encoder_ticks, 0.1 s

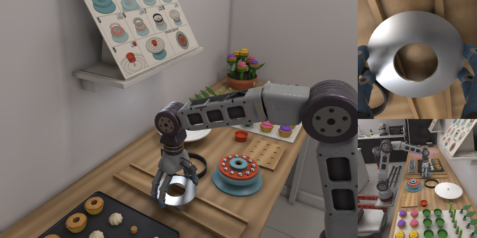R joints -8 11 99 0 70 -67, 796 68 41, 0 0 -100, 26 96 0, 120, tips 19 -70 147, 18 66 148, -18 66 148, -18 -69 147. Torso joints 146. Camera 412 624 652, 48 -74 -47, -84 -54 -2
1957,2172,3179,2049,2842,1287,120,19,-70,147,18,66,148,-18,66,148,-18,-69,147,146

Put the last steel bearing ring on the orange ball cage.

1990,2130,3175,2049,2888,1249,106,19,-53,151,18,34,151,-18,34,151,-18,-32,150,146
